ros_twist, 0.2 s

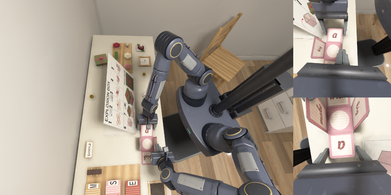R 415 -46 16, 9 30 -95, 96 -28 0, 88. L 403 83 76, -10 -68 -73, -96 26 -11, 0. Base. Camera 567 146 923, -22 -39 -89, -94 32 9

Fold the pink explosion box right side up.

right_twist: {linear: {x: -0.008, y: -0.025, z: 0.015}, angular: {x: 0.63, y: -0.18, z: 0.00}}
right_gripper: {position: 0.088}
left_twist: {linear: {x: 0.011, y: 0.031, z: 0.004}, angular: {x: -0.43, y: 0.12, z: 0.00}}
left_gripper: {position: 0.000}
cmd_vel: {linear: {x: 0.000, y: 0.000}, angular: {z: 0.00}}
